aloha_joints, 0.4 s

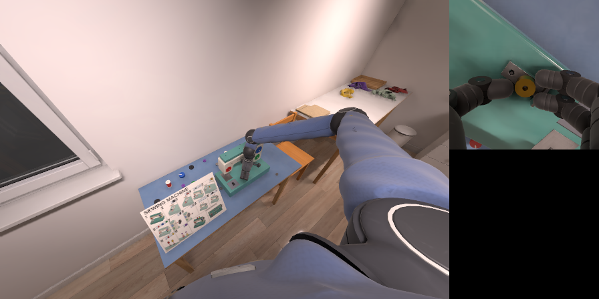R joints 71 52 -106 94 -60 -15 -8, 690 -405 826, 2 -3 -100, -75 67 -3, 24, tips 0 -24 159, 15 22 160, -15 22 160. Torso joints 927. Base. Head -20 45. Camera 134 -37 1745, 66 -24 -71, -34 -94 0
[1.246, 0.908, -1.852, 1.637, -1.044, -0.270, -0.145, 0.16, 0.000, -0.024, 0.159, 0.015, 0.022, 0.160, -0.015, 0.022, 0.160, 0.927, 0.000, 0.000, 0.000, -0.349, 0.784]

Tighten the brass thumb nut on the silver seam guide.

[1.327, 0.885, -1.979, 1.641, -0.989, -0.229, -0.925, 0.15, 0.000, -0.024, 0.159, 0.015, 0.022, 0.160, -0.015, 0.023, 0.160, 0.927, 0.000, 0.000, 0.000, -0.349, 0.784]
